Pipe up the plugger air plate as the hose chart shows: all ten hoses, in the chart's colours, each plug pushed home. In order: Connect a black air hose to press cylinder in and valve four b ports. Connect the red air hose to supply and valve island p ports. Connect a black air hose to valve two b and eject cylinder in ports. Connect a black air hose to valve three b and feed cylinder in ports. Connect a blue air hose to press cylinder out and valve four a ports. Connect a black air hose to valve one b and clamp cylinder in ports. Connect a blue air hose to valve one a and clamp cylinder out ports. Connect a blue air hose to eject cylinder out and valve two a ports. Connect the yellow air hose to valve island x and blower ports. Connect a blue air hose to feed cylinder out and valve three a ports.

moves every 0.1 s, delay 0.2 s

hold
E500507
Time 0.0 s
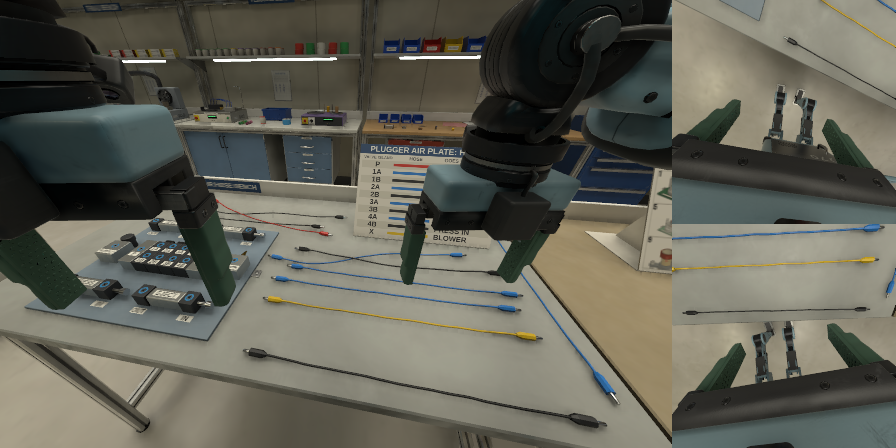C533 R539549304500600500600500503110e611508280 L466535284500600500600500505110e393503270 E499533

E501522
E502534
E502531
hold
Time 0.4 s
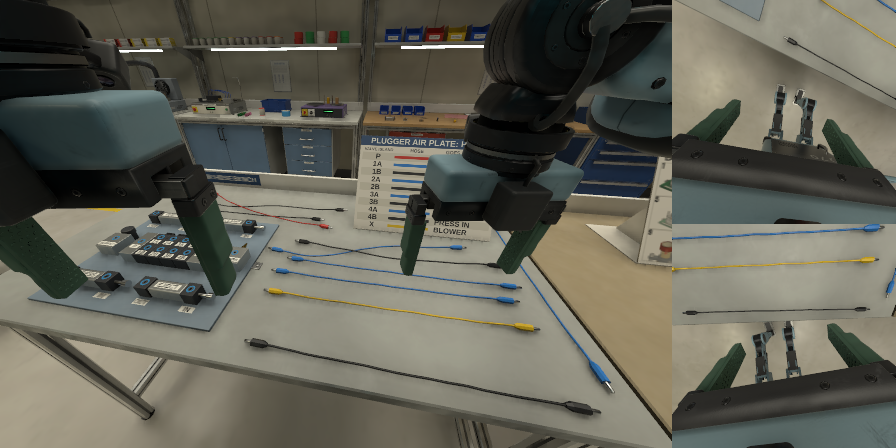C536 R539548304500600500600500503110e611507281 L466534285500600500600500505110e394502270 E499536

hold
hold
hold
hold
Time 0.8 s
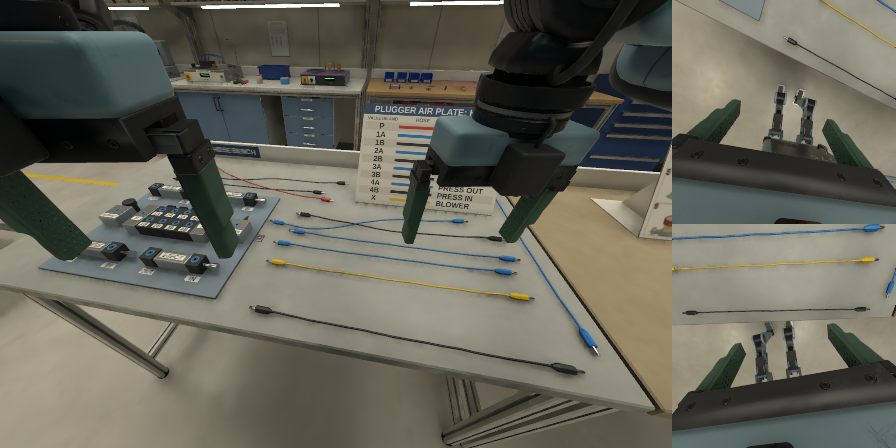C541 R539547305500600500600500503110e611506281 L466533286500600500600500504110e394501272 E499541

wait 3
R498500499499500501500
R496501497499501502500
R493501496498501504500e501499499
R491500495497501506500e501498498
R488500493496502507500e501498498
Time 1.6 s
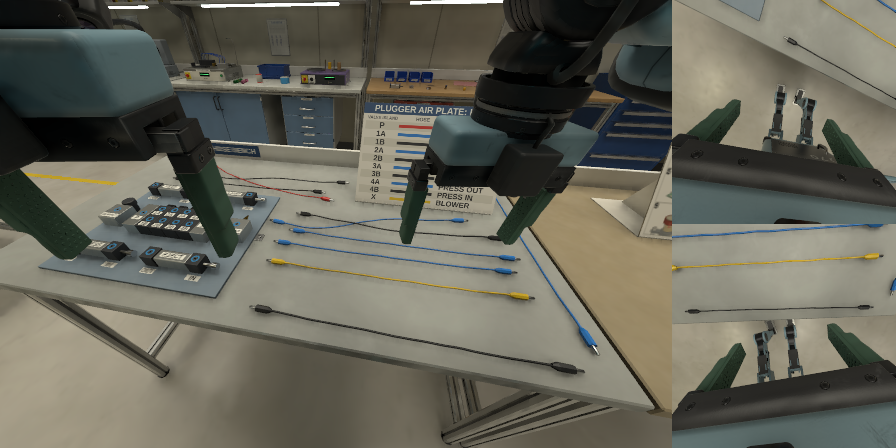C541 R538547304498600499600502502110e611506281 L466533286500600500600500504110e394501272 E499541

R485501491495503508500e501499498
R483499490494504509500e501498498
R481497490493504511500e501498498
R478496489492505513500e502498497
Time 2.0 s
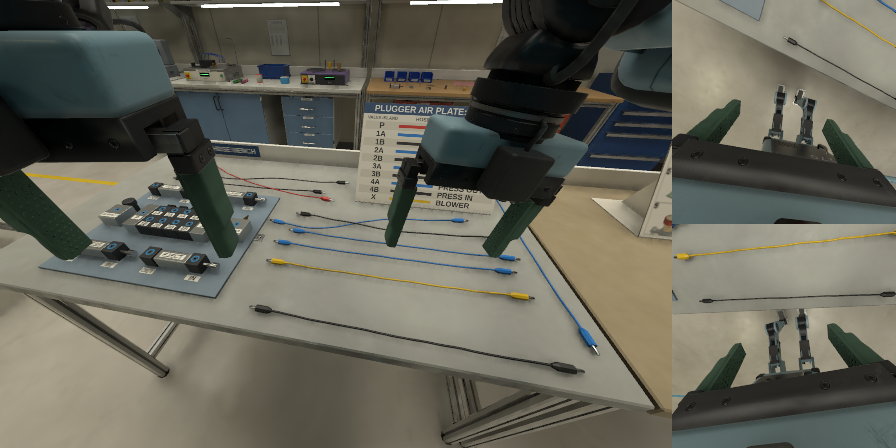C541 R532547301487599493599513498110e611505280 L466533286500600500600500504110e394501272 E499541

R476495488491507514500e502499497
R474492488490508514500e502498497
R473489488489509515500e502498497
R472485490488510517500e503498496
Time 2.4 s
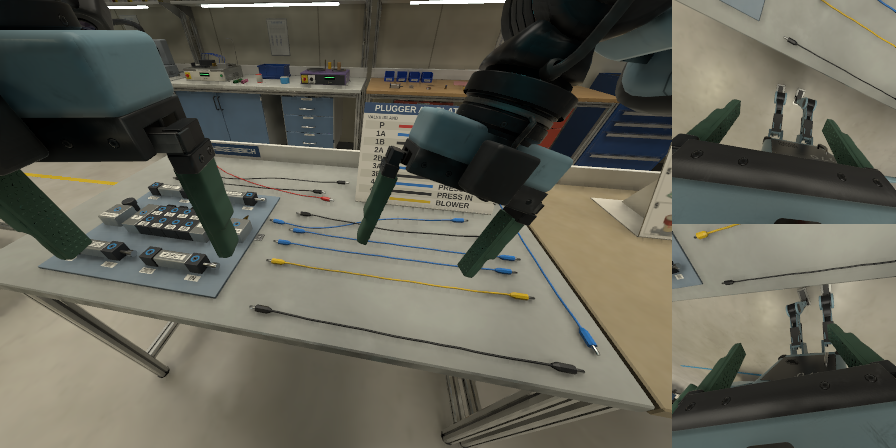C541 R522545295467593482594531486110e612504279 L466533286500600500600500504110e394501272 E499541

R471482492487512518500e504499496
R471479495486514518500e503498496
R472476499485516518500e503497495
R473473504484518518500e504498495
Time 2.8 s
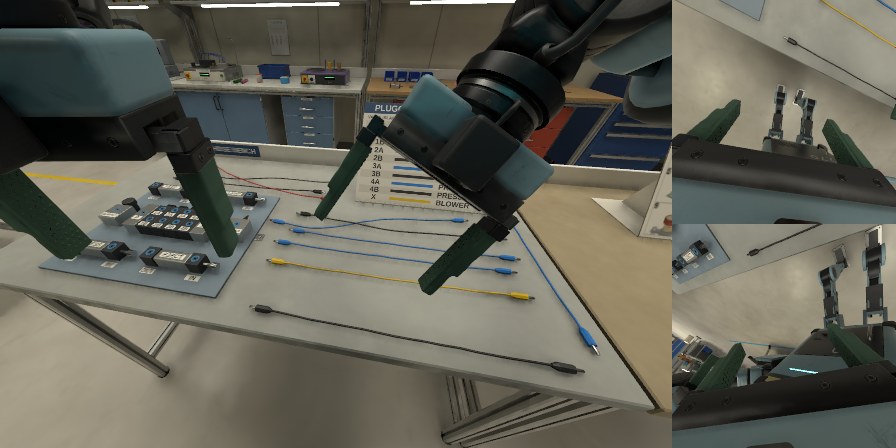C541 R510538291442577474580548464110e613503278 L466532286500600500600500504110e394501272 E499541

R475471509483519519500e504498495
R478469516482521519500e504498495
R482469523481523518500e504498495
R487470529480525518500e504498494
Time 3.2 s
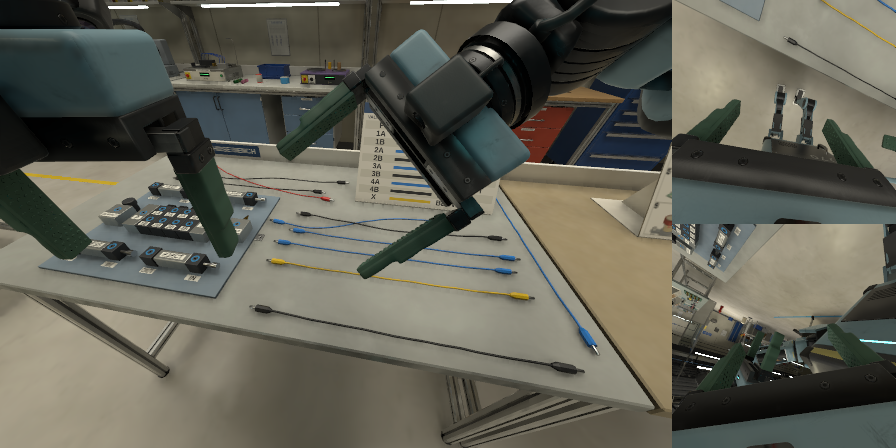C541 R498526294417551477551553433110e614502276 L466533286500600500600500504110e394501272 E499541

R492472535479526518500e504498494
R499476541478528517500e504498494
R506481546478529515500e505498494
R514487550478530514500e505498494
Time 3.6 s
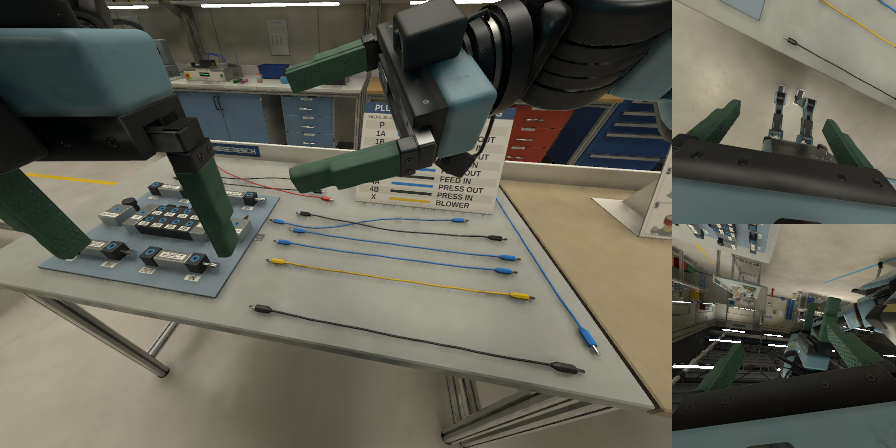C541 R493513307403523501508535406110e616500273 L466532286500600500600500504110e394501272 E499541

R521493552478532514500
R529501552477533513500
R535508550476533512500e503498494
R537514545475532512500e503501498
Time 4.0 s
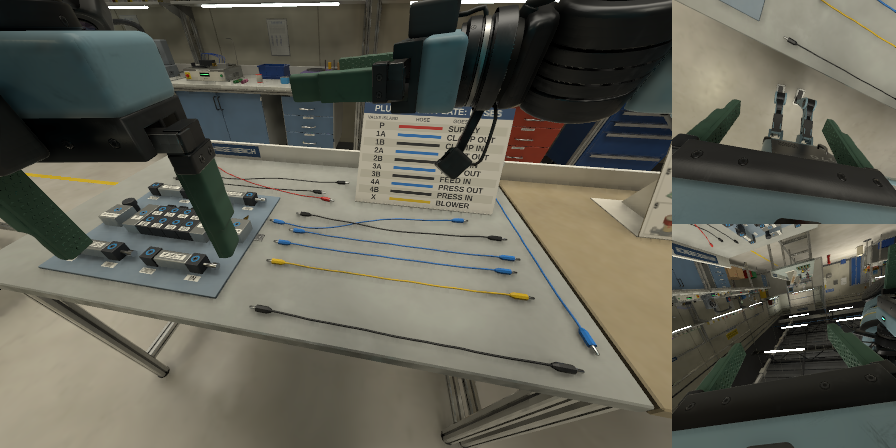C541 R500509329409510540459498409110e617499271 L466533286500600500600500504110e394501272 E499541

R537519539475531512500e500502501
R535521533475531513500e499502504
R535526526474531514500e497503506
R536529518474530513500e497503505
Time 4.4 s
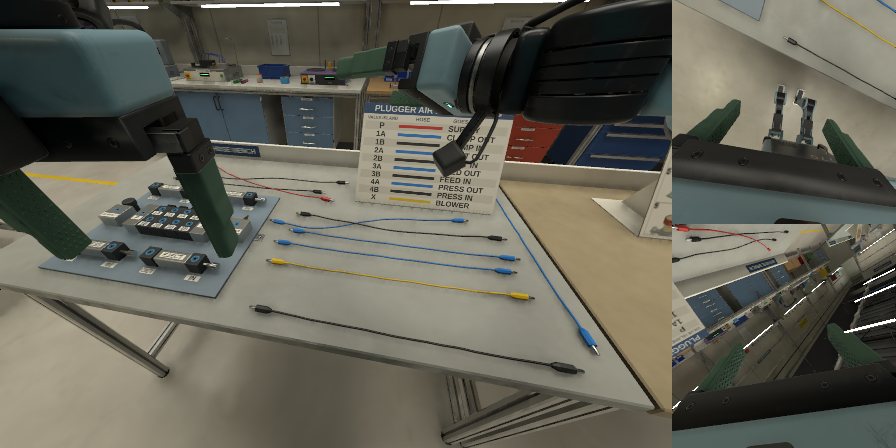C541 R516515348435518573427458445110e618499269 L466533286500600500600500504110e394501272 E499541

R536534511475530511500e498503505
R536534504477529509500e496502506
R535535497477529507500e497502506
R534536491478528506500e496503506
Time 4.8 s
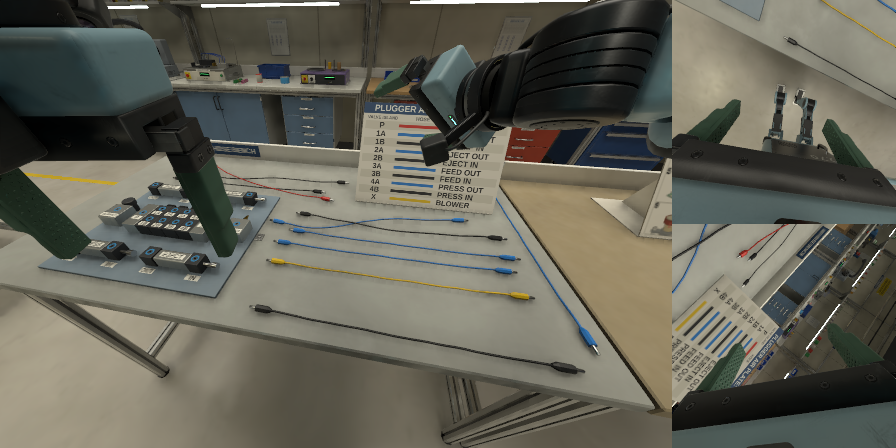C541 R532528355467540585425434502110e618500272 L466532286500600500600500504110e394501272 E499541

R533534486479527504500e497503505
R534531482480526501500e498504505
R535528480482525499500e499505505
R536525479483523498500e501506504
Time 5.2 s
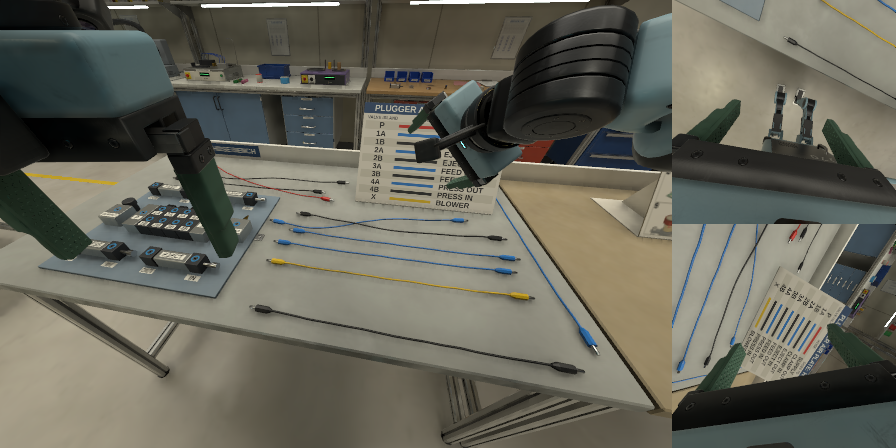C541 R547544351497566575442437552110e617502274 L466533286500600500600500504110e394501272 E499541

R535522478483521496500e503507503
R532518477484519495500e502507503
R529515476485517495500e502507503
R526512476486516495500e502507503
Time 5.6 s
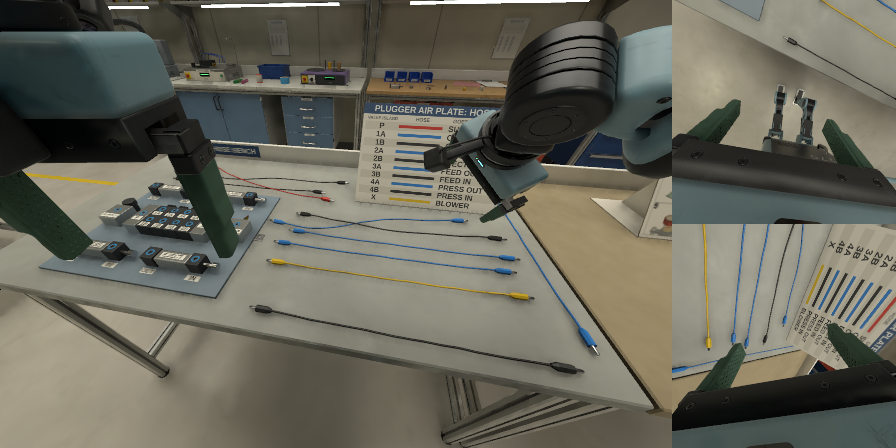C541 R563554342522582553463457582110e617505275 L466533286500600500600500504110e394501272 E499541

R523509477487514495500e502506502
R519507478488512495500e502506502
R517504479489510495500e501505502
R515503481490509496500e501505502
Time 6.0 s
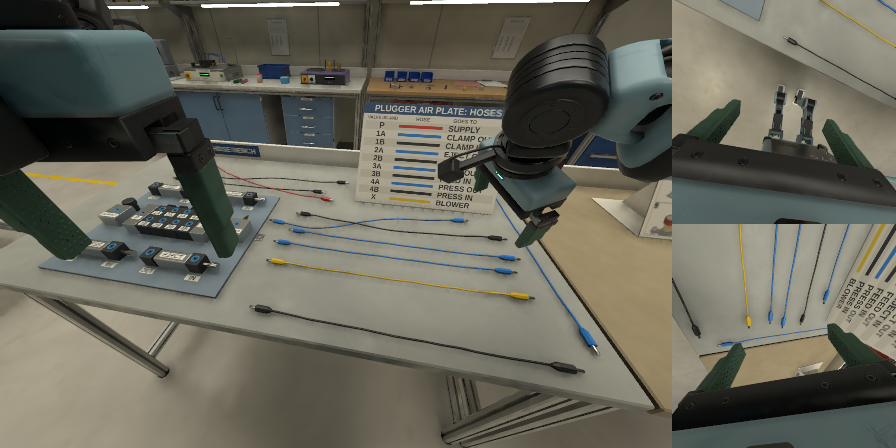C541 R574559331538588528481478596110e619508276 L466533286500600500600500504110e394501272 E499541

R512502484491508496500e501504502
R510501486492507496500
R508500488493505497500
R506500491495504498500
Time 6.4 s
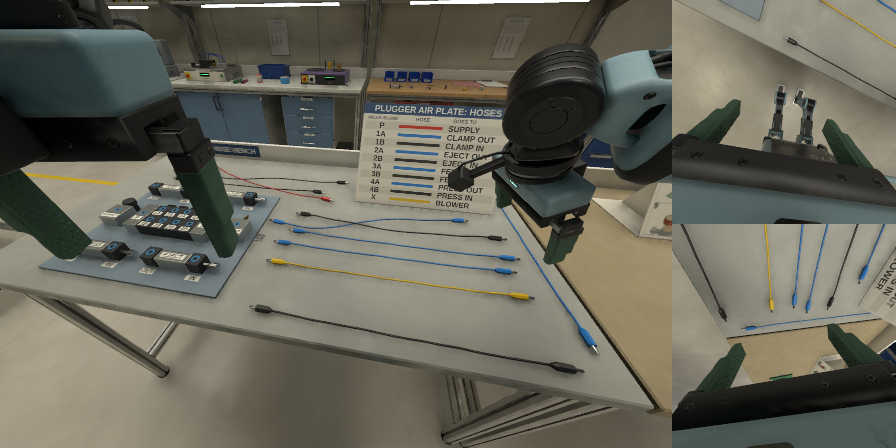C541 R580560323546588510493492600110e620510277 L466533286500600500600500504110e394501272 E499541

R505499493497503498500
R503499496498502498500
R501500498
hold
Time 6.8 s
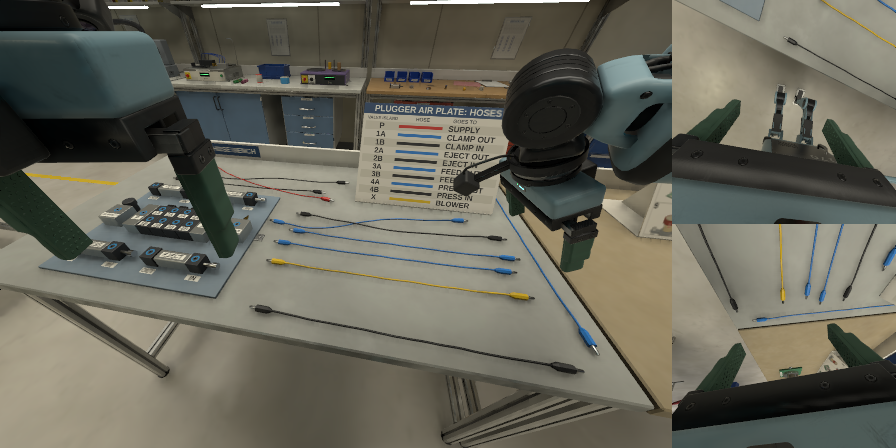C541 R583560319550587501499499600110e620510277 L466533286500600500600500504110e394501272 E499541

hold
L500500500500500500460
L499502502499503501460
L497504504498506502460
L495506507497510503460
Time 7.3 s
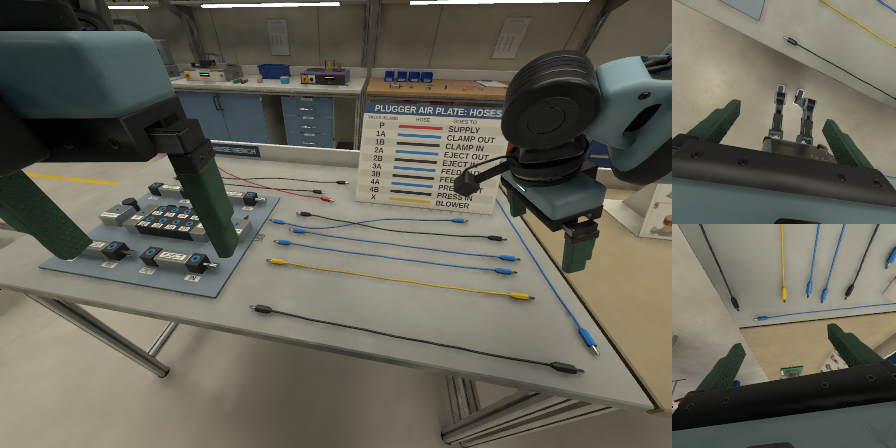C541 R583560319550586500499500600110e620510277 L466533286500600500600500504108e394501272 E499541

L493509510497514503460
L493510511496516504460
L492511511495517505473
L492511512495518505500
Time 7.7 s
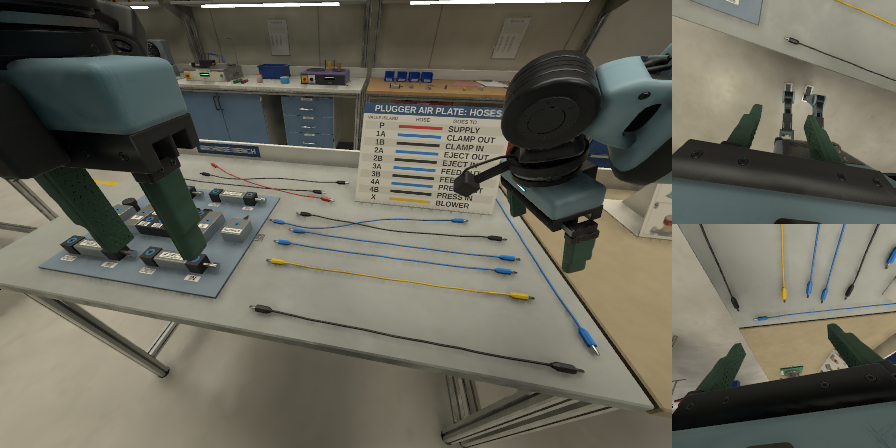C541 R583560319550586501499500600110e620510277 L464535289496600496599503489050e394504275 E499541

L492511513496518504500e503504504
L492511513496518505500e503498501
L491510512496518505500e503496500
L491510512495518505500e503496500
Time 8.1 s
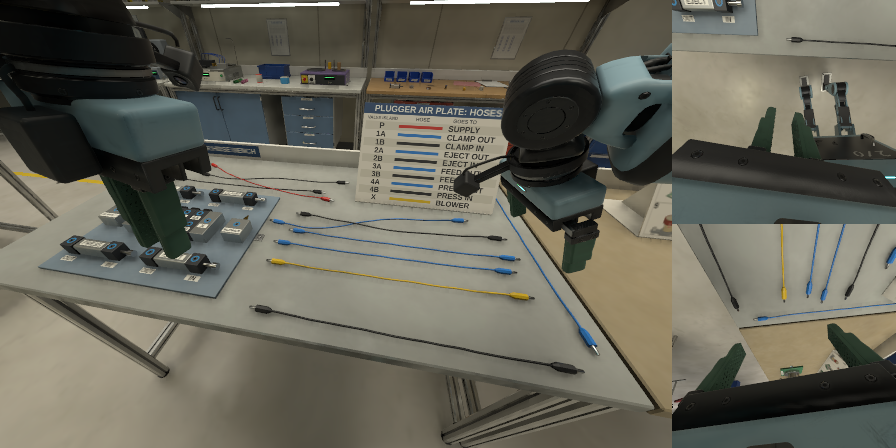C541 R583560319550586501499500600110e620510277 L460540294488599491592508463023e396508278 E499541

L491511512495517505500e504495500
L492511513496517504500e505496501
L492510513496518504500e505495500
L492511513496518505500e507495501
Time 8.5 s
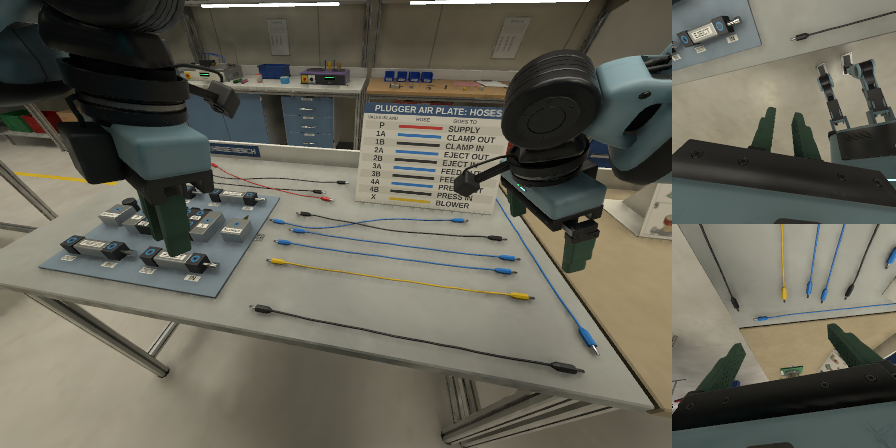C541 R583560319550586500499500600110e620510277 L456545299478597488578511439023e398506279 E499541

L492511513496518505500e506499503
L492510513495518505500e506497502
L491510513495517505500e506497502
L492510513496517504500e504502504
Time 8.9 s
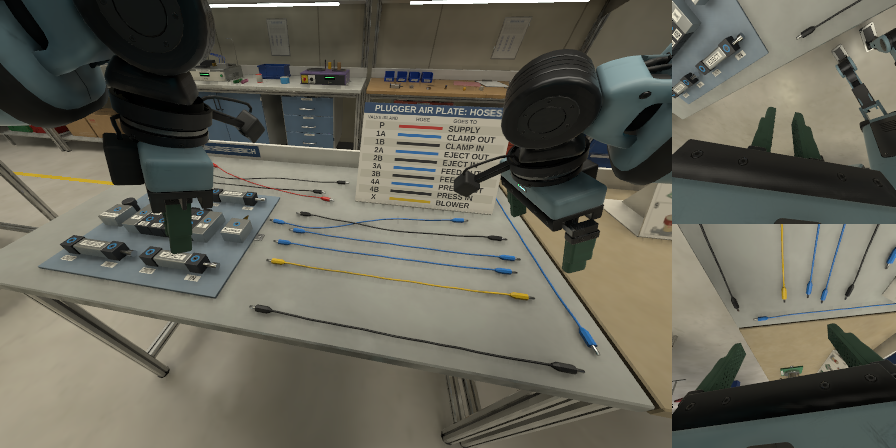C541 R583560319550586501499500600110e620510277 L453550305468594489558510419023e400505279 E499541

L492511514496518504500e504501503
L491511514496518505500e505497501
L492510514496518505500e504499502
L493510513496517504500e502503503
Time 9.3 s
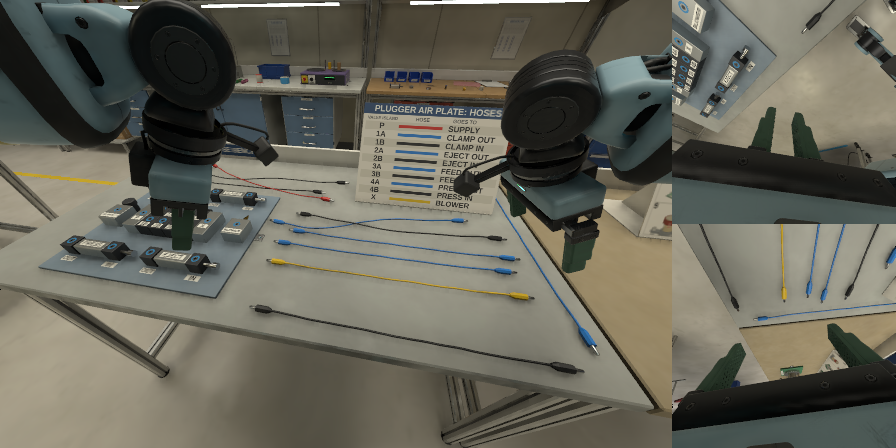C541 R583560319550586501499500600110e620510277 L449555311459591492534507406023e402505281 E499541

L493510512496515504500e504500502
L495507509497512503500e504495499
L497504506498508502500e503494498
Le501498499
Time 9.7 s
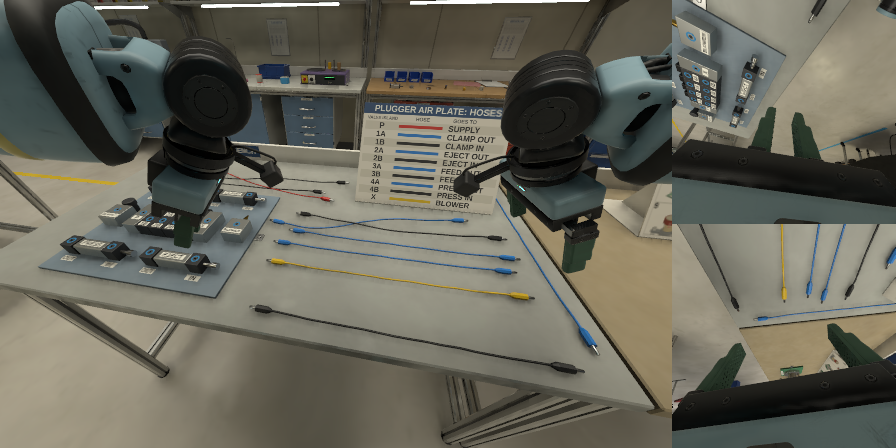C541 R583560319550586500499500600110e620510277 L445559316452587497509501400023e404505281 E499541

hold
hold
L500500500
B499500499
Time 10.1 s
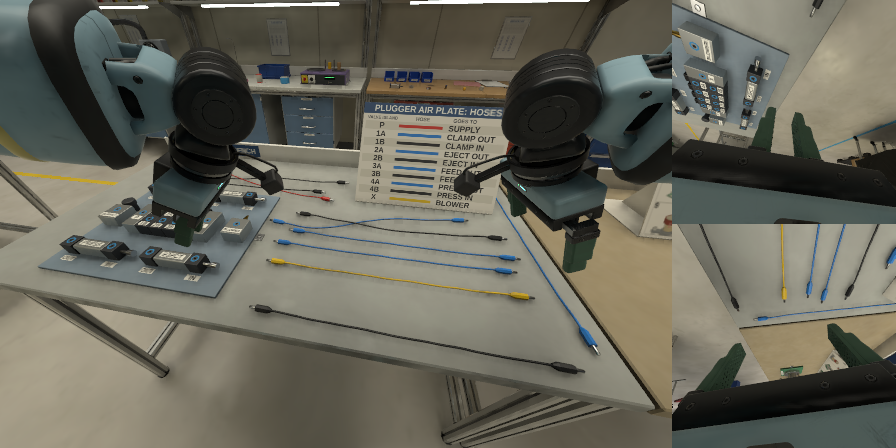C541 R583560319550586501499500600110e620510277 L444560318450587499501500400023e405503281 E499541

B492501489
B479502471
B466504455
B461505449
B464504454
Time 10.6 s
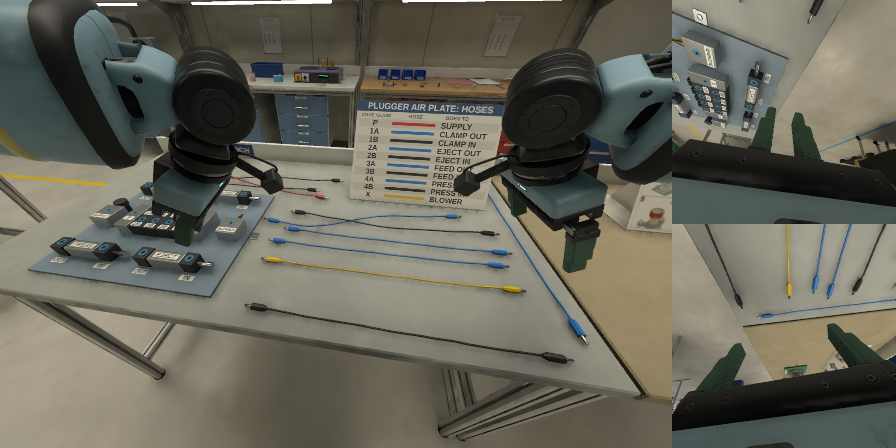C541 R583560319550586500499500600110e620510275 L444560318450587499502499400023e405503280 E499541

B476502468
B491501487
hold
hold
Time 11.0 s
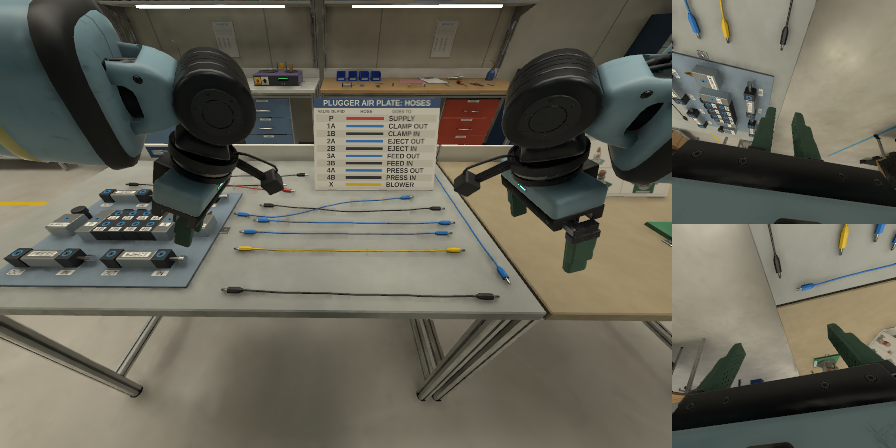C541 R583560319550587501499499600110e620510278 L444560318450586499502500400023e404503282 E499541

hold
hold
hold
hold
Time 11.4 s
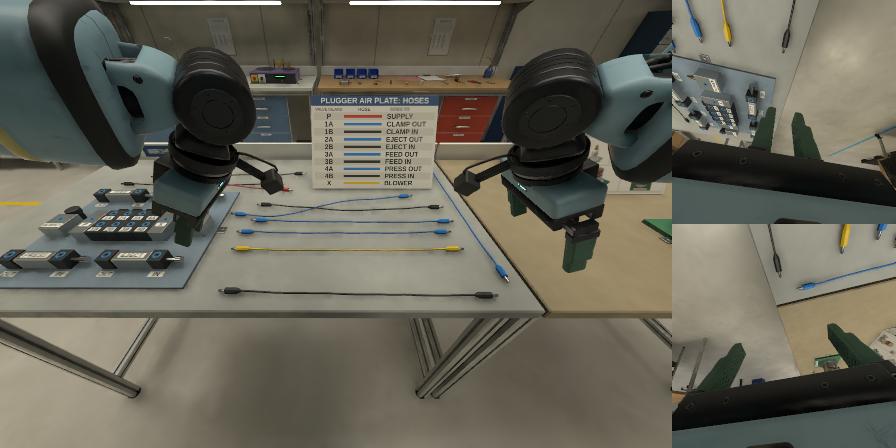C541 R583560319550586500499500600110e620510276 L444560318450587499502500400023e405503281 E499541

R500501501500500500460 L500502501
R499507500500500498460 L501507501500500502500
R497516501500500495460 L503515502500500506500
R494528503500500490460e484504517 L505528504500500510500
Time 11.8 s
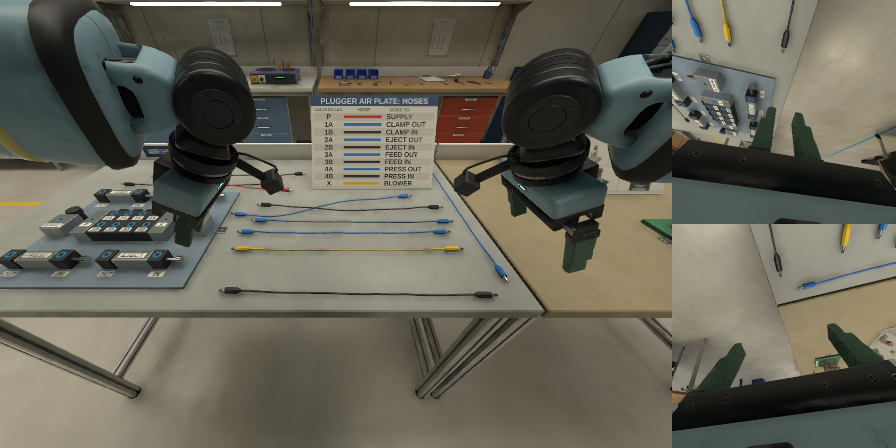C541 R583560319550586501499500600110e620510277 L444560318450587499502500400023e405503281 E499541

R492538504500500487460e473499522 L506538506500500513500e531508518
R491544504500500485460e466503527 L507544507500500515500e541508519
R491546504500500484470e463514530 L508545507500500516500e544516521
R492545504500500484500e463522530 L508545507500501515500e541526520
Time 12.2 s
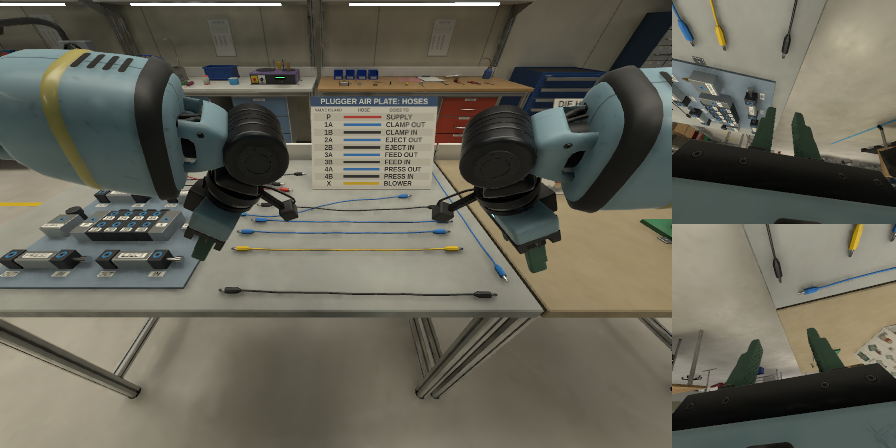C541 R580572320561579501499500600053e612511283 L446572319438579499501500400023e413506287 E499541

R492540504500500486500e465524526 L507541507500501514500e537530517
R493530502500500490500 L505530505501500510500e528525512
R495519501500500494500 L504519502501500506500e517515506
R498509500500500497500 L502509500500501503500
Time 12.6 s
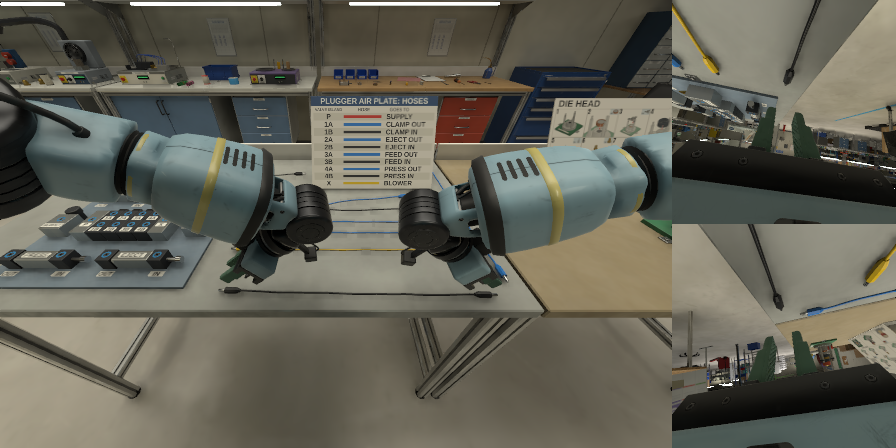C541 R577591321578562500499500600023e596519295 L449591322422562499501499400023e431516296 E499541

R499503500 L501503500
L500500500500500500500
L500500500
R501500500 L499501500
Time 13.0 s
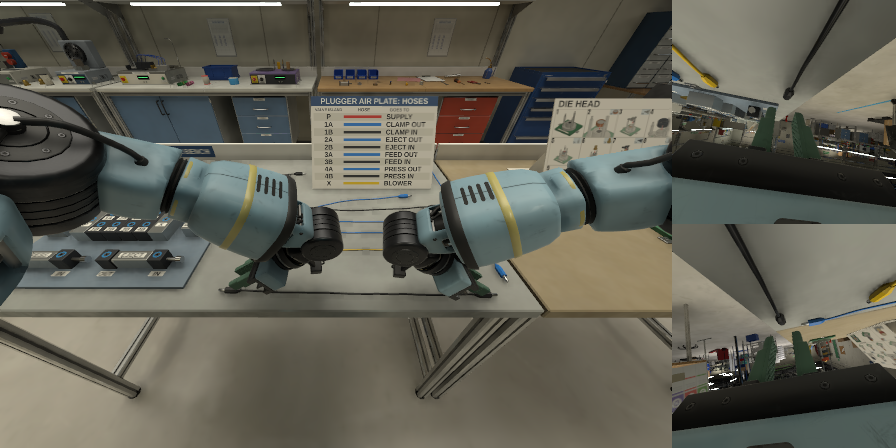C541 R575596322582557500500500600023e591523299 L450596323418557499500500400023e436521298 E499541

R504503500 L497504500
R507508500 L494508499
R511513500 L490512499500501500500
R513515500 L488515499
R510515500 L491515499500501500500
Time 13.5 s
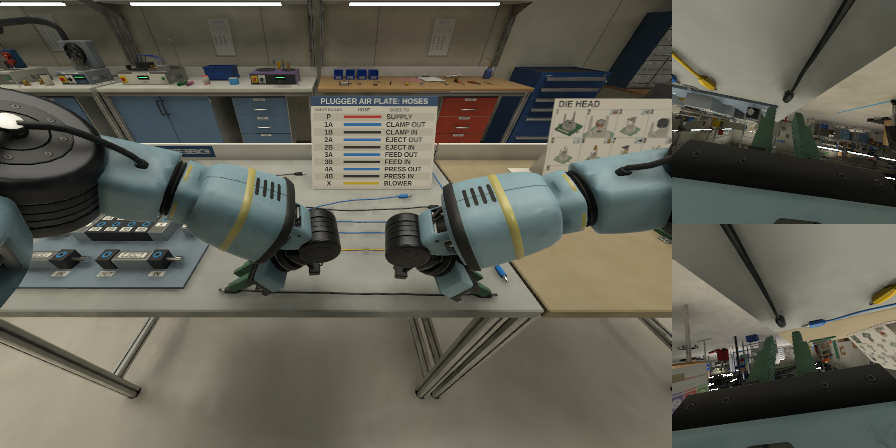C541 R577598322582557500500500600023e592524298 L449598323418557499501500400023e435522298 E499541

R505514500 L495514500
R502510500 L499510500
R500507500 L500507500
hold
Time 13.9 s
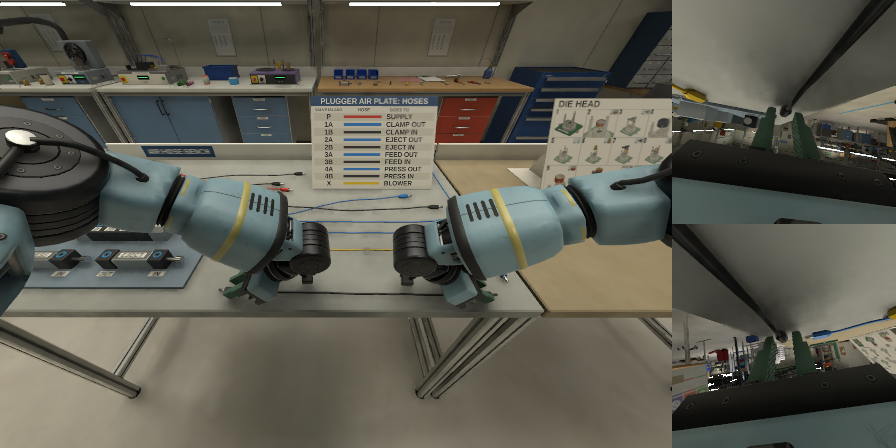C541 R581604322582557500500500600023e595528299 L445604322418557500499500400023e433525299 E499541

hold
R500507500500500501477 L500505501499500499477
hold
L500505500
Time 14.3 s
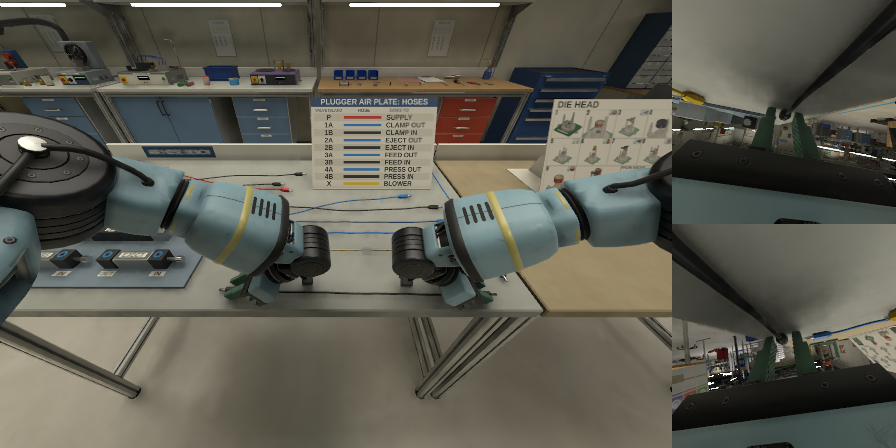C541 R581604322583556501500500600023e594528299 L445605323417556501499500400023e434526299 E499541

hold
hold
hold
R501503502500499504500 L500500499499500497500
R500496502500499506500 L500494499499500495500
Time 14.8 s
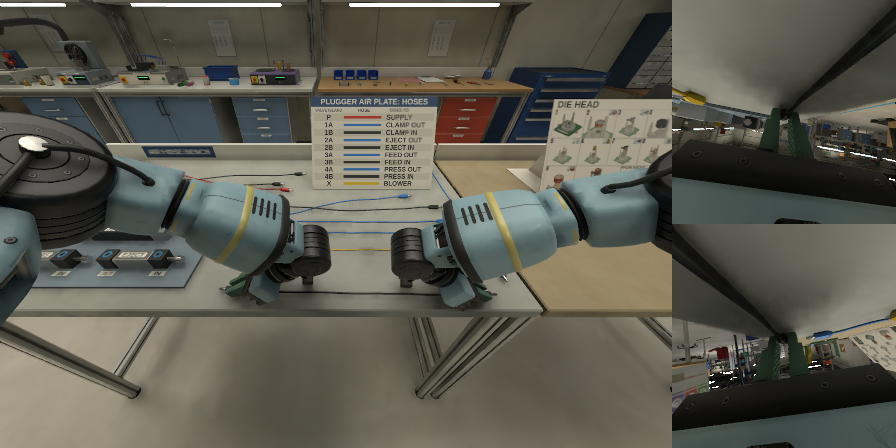C541 R581604322583556500500500600012e594529300 L445605323418557501499501400012e434526300 E499541

R498485502500499509500 L501483501500500493500
R495475502499500510500e515479489 L501474501501499490500e482476491
R487469504499500513500 L501470502501499487500
R478468507499499515500 L500469506500499485500
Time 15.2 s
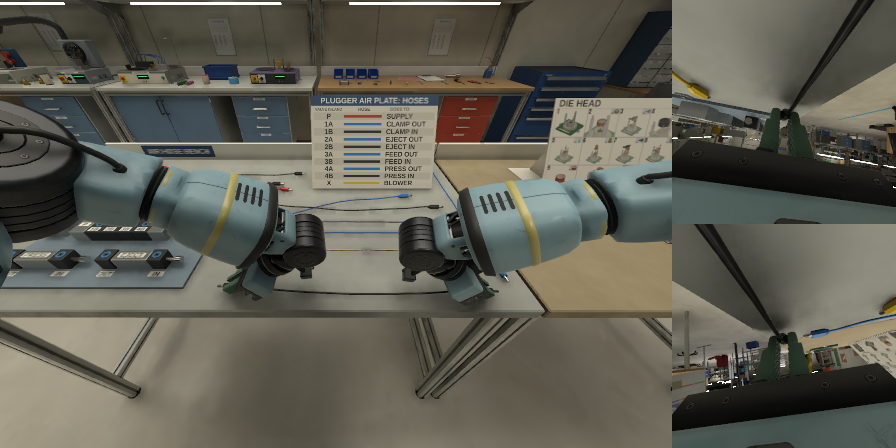C541 R580600322577564501499500600012e598526297 L445600323423563501499500400012e430523297 E499541

R471469511499499517500 L499469508500499483500
R466469514499499519500 L499468510501499481500
R464468515499499519500 L499468510501499480500
R464467514499499519500e496488497 L499468510500499481500e470489482
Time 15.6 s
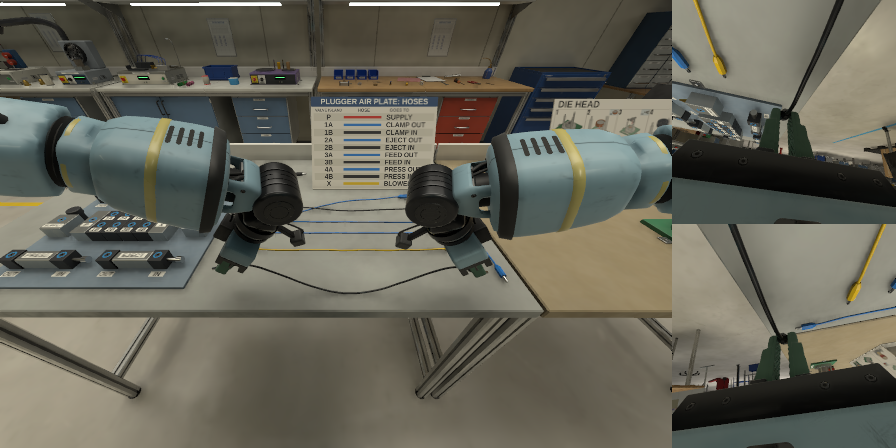C541 R570587326560580500498502600012e602518293 L445587325440580501501502400012e417513292 E499541

R464468514500499519500e495489498 L499468511500499481500e475491483
R463468514500499519500e494492499 L500467511501499481500
R462469515499499520500e492496502 L500468511501499481500
R461470515499499520500e489497504 L499470511501499481500
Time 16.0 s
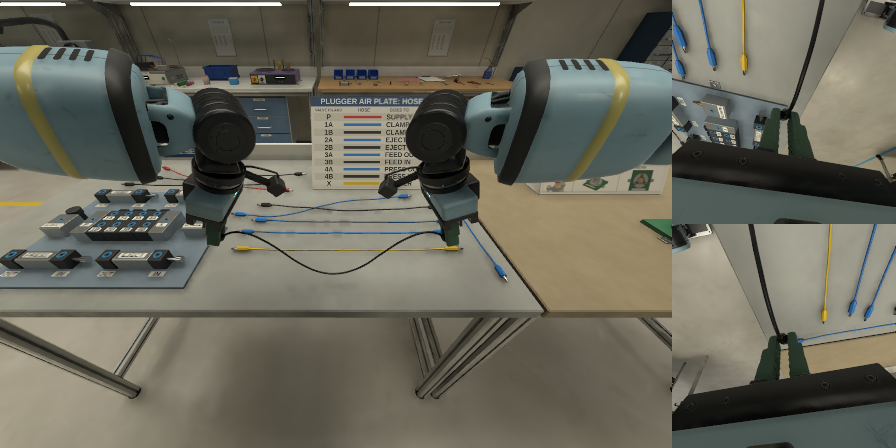C541 R554572332535594500495502600012e600513291 L445572330466594501503502400012e404508284 E499541

R458476516499499519500e486500506 L498476512500499481500
R455483518499499519500e482504509 L498482513500499481500
R450490521499499519500e477507511 L498489515501499481500
R448494522500499519500 L497493517501499481500
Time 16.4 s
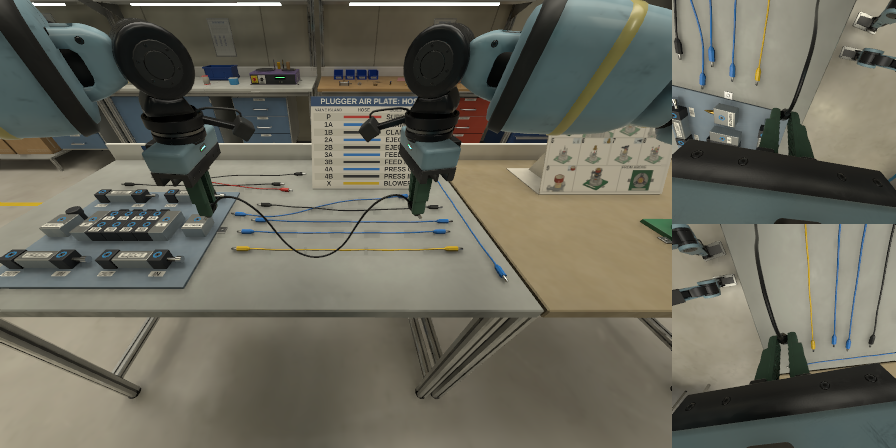C541 R536560339506600498493502600012e595512293 L444560335494600502506502400012e395508278 E499541

R446495522500499519500 L497495517501499481500
R446495521499500519500 L497495516501499481500
R447495521499500519500e468514510 L497494516501498481500
R448494521500499519500e465512509 L496493516500498481500
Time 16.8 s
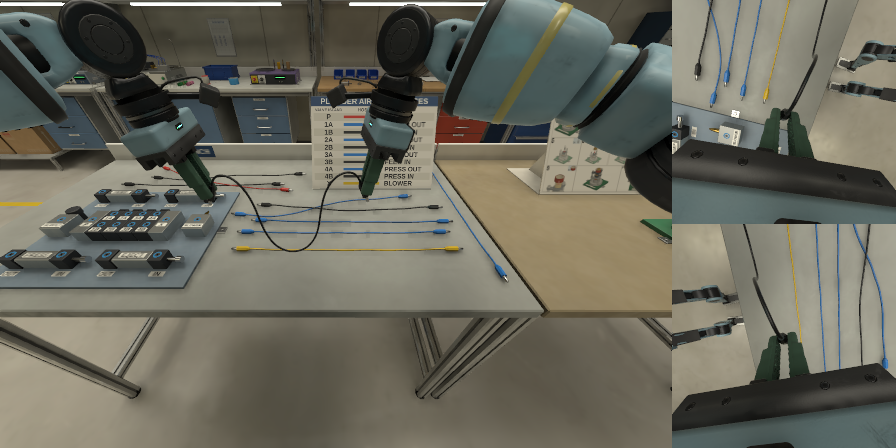C541 R513557348478597496491502600012e583516298 L443557342523597503508502400012e389514276 E499541

R449494521500499518500e463514506 L496493515500499482500
R453495520500500516500e461514504 L497494514501499484500
R465496515500500513500e469510502 L498496511501499488500
R477497509500500509500 L498497507501500492500
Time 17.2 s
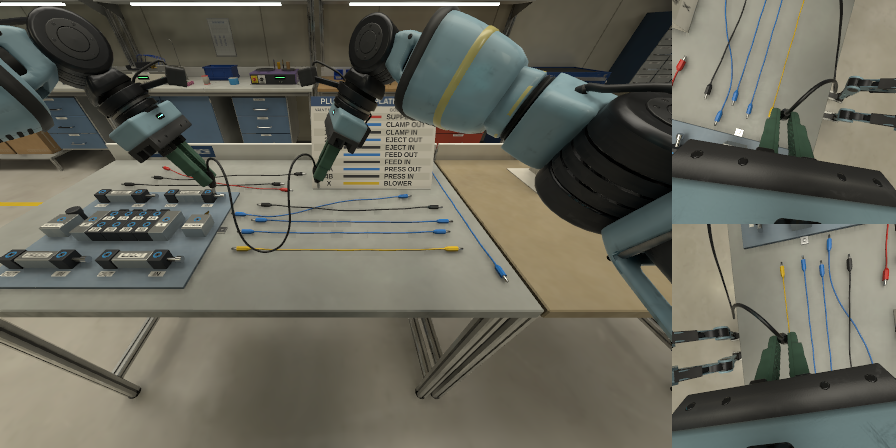C541 R490554356452588494490501599012e567522302 L441554349548588505510500401012e386521276 E499541

R489499505 L500497504501500496500
hold
R500500500501500500500
hold
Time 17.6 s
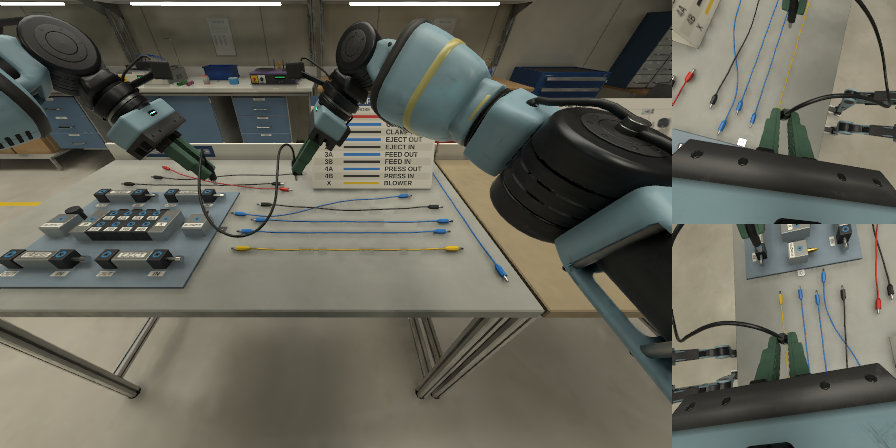C541 R482553360443582494489501599012e557525302 L440553352557582507511500401012e385524276 E499541

hold
hold
B503501504
B509504515
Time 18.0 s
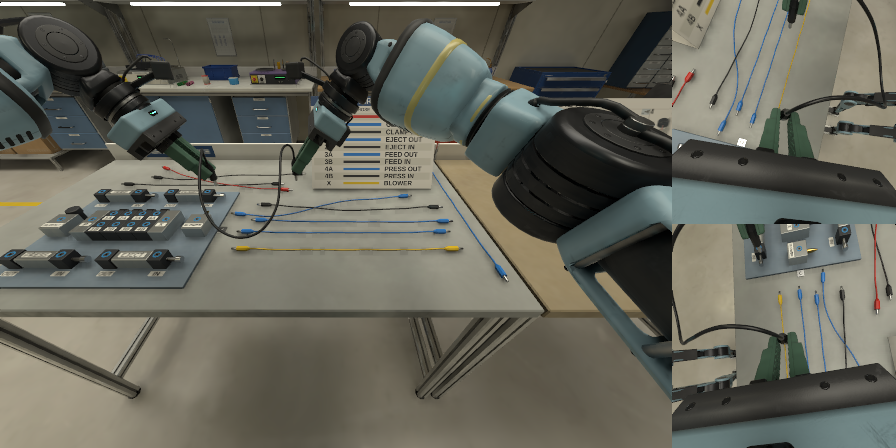C541 R482553360443582494489500599012e557525302 L440553352557582507511500401012e385524276 E499541

L499501501 B517507529
R498502502 L497502502499500499500 B525511542
B532515554
B537518563
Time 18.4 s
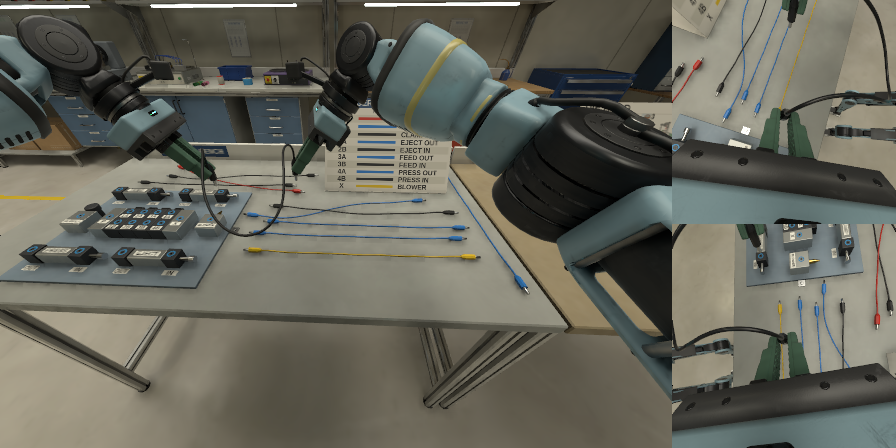C541 R482553360443582494489499599012e559525300 L440553352557582507511501401012e386524277 E499541

B540519569
B542520572
B542520572
B540519569
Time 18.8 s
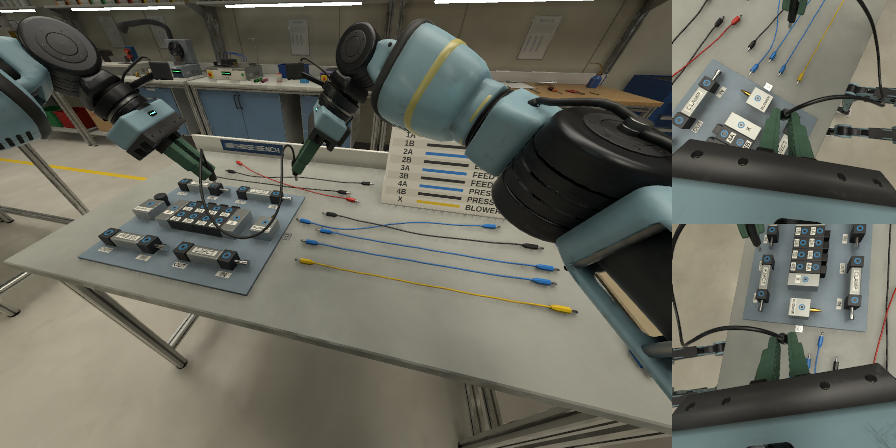C541 R482553360443582494489500599012e561525298 L440553352557582506511500401012e388524277 E499541

B536518563
B532515554
B525512543
B517508531
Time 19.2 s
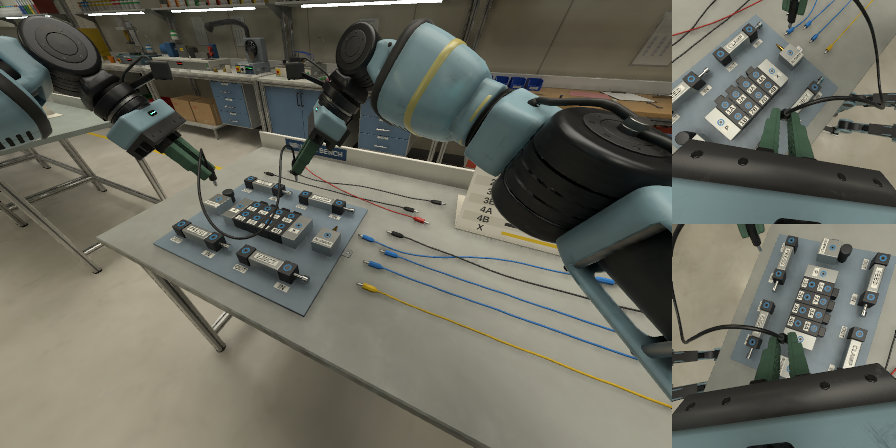C541 R482553360443582494489500599012e560525299 L440553352557582506511500401012e387524277 E499541

B509504516
hold
hold
hold
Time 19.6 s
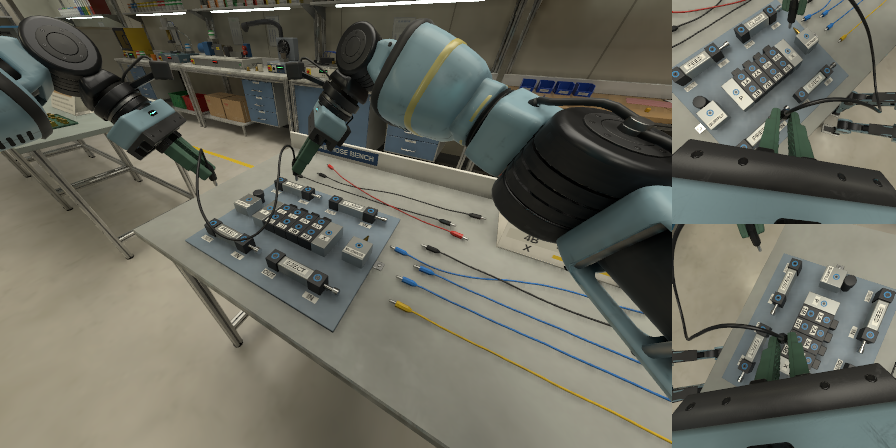C541 R482553360443582494489500599012e558525302 L440553352558582506511500401012e385524276 E499541

hold
hold
hold
hold
